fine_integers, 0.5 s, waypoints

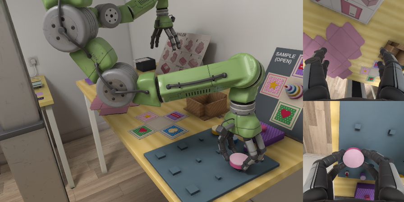R 392 -398 43, 1 0 -100, -13 99 0, 38, tips 19 -27 146, 18 27 146, -18 26 146, -18 -26 146. L 575 271 249, 0 0 -100, 31 -95 0, 126, tips 18 74 147, 18 -74 147, -18 -74 147, -18 74 147. Base. Camera -50 -779 476, 40 83 -39, 87 -48 -10
39164,-39777,4350,-2035,31295,-56,3773,1872,-2687,14645,1842,2686,14633,-1842,2585,14631,-1842,-2608,14625,57531,27147,24934,-31009,-4894,-34,12610,1842,7401,14657,1842,-7408,14653,-1842,-7408,14653,-1842,7409,14653,0,0,0

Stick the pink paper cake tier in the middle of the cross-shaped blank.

38331,-31630,7816,-2025,31293,-51,2276,1872,-1687,14345,1842,1287,14233,-1842,1285,14231,-1842,-1308,14225,57506,27145,24949,-31017,-4895,-23,12610,1842,7402,14657,1842,-7409,14653,-1842,-7409,14653,-1842,7410,14653,-4,-2,0
